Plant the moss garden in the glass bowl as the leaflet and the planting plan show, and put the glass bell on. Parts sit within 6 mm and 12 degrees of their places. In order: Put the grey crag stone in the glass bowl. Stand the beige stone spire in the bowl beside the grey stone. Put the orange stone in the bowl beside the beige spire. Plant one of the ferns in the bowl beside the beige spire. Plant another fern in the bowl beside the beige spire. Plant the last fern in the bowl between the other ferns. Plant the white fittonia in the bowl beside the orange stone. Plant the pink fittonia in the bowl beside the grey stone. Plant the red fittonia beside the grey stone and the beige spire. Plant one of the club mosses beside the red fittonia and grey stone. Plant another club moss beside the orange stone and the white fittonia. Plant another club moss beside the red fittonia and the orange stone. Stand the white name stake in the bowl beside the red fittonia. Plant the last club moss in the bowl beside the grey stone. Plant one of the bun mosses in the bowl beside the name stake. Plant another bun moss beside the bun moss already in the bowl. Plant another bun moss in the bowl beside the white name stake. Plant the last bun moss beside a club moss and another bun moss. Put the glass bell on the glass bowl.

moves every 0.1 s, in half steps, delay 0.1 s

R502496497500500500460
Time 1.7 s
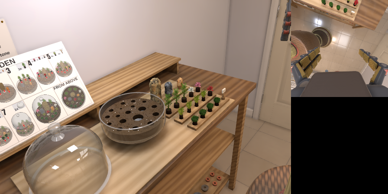C530 R615568446501600500540500592132e590478346

R494500501500498500460
R484508508500496500460
R465518521499494502500
R447528535500492503460
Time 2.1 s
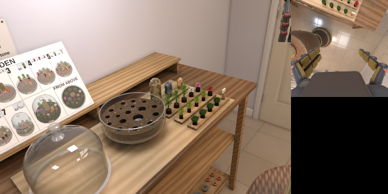C530 R611570448500600500538500593125e590478348

R431538546502492501460
R418546551500490500460
R412550555500490500460
R411550556502490501460
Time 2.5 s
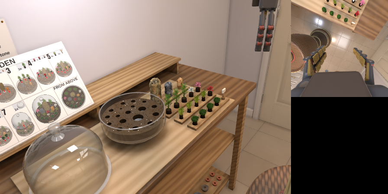C530 R594579460501600499532501595090e587482360

R411550556503490502461
R411550556503488502500
R412550555502488501500
R413550557502490501500
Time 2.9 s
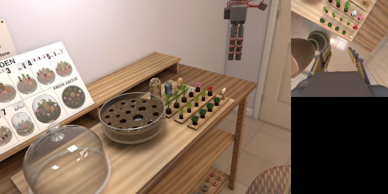C530 R576591472501600499524501597053e582488373

R413550557502490501500
R411552556503490502500
R411552556503490502500
R414552556503490502500
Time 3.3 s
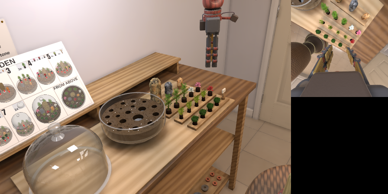C530 R557602485501600499517501599051e573497388

R414552556502490501500
R414552556502490501500
R413554557502490501500
R413554557503490502500
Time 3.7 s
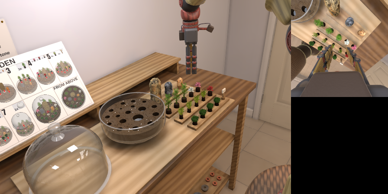C530 R538614498501600499510501600051e564510402

R419552552503490502500
R430548545503490502500
R444538536503492502500
R461530526503494502500
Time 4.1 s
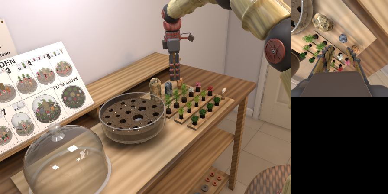C530 R523625508501600499503501600051e555525413

R477520515
R486514509502496501500
R492506504
hold
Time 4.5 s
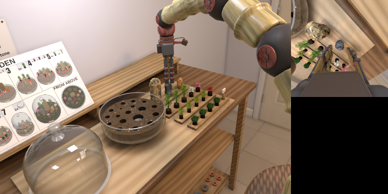C530 R519630511500600499500501600051e552530416

hold
hold
hold
hold
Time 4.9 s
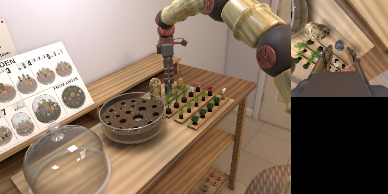C530 R518630511500600500500500600051e552530415

hold
R502492494
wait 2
R502496497
hold
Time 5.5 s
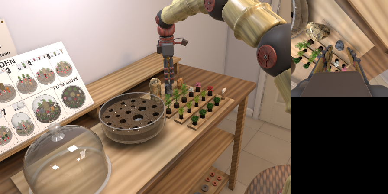C530 R519629511500600500500500600051e553529415

R501500498
R500508497
R497520498
R498534499
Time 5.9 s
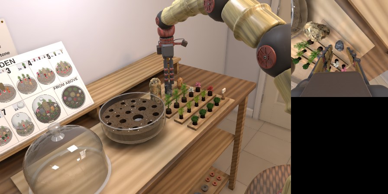C530 R518631511500600500500500600051e552530415

R500540497
R502538497
R502526497
R502518497
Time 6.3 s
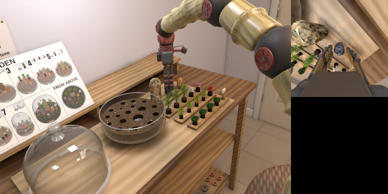C530 R518640511500600500500500600051e552534417

R501512496502500501477
hold
hold
hold
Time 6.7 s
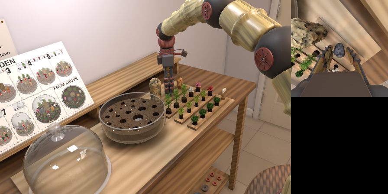C530 R518642511500600500500500600047e552535418

R502496497
hold
hold
hold
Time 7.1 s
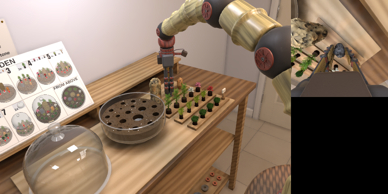C530 R518642511500600500500500600039e552535418

R502492497
R502478497
R500454497500504500500
R498424496500510500500
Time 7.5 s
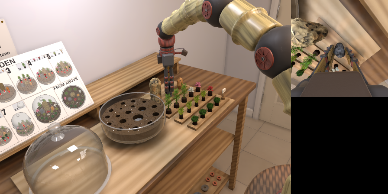C530 R518639511500600500501500600039e552533417

R497402490500518500500
R493388482500532500500
R487386473500550500500
R481394461498566499500
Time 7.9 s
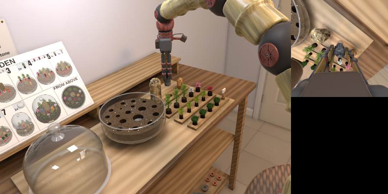C530 R516617508500600501524499597039e553523411

R474410451498578499500
R469430445497588500500
R464446441497594500500
R465464437497596500500
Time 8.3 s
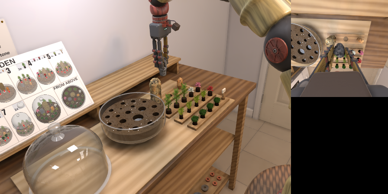C530 R510602498500600500577500564039e551513402

R463476435498596499500
R464490434500598500500
R463496435500598500500
R463504435499598502500
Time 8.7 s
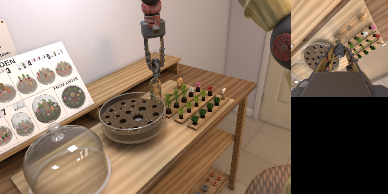C530 R502600485500600501600500498039e549506393

R463512435499598502500
R463520435498596499500
R465524437498596499500
R465530439500596500500
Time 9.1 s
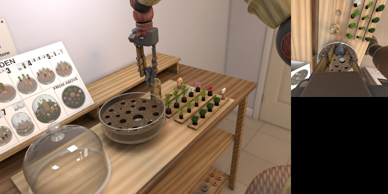C530 R494605472501600500575500434039e547503386

R468532442502594501500
R474536448500586500500
R476534458499572502500
R484532471499554502500
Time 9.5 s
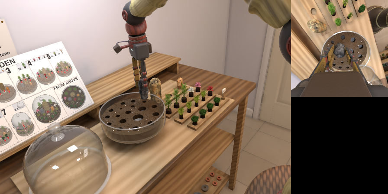C530 R487613461500600500522500402039e544502382

R490522483500538500500
R498514489500526500500
R500510493502516501500
R501502496502508501500
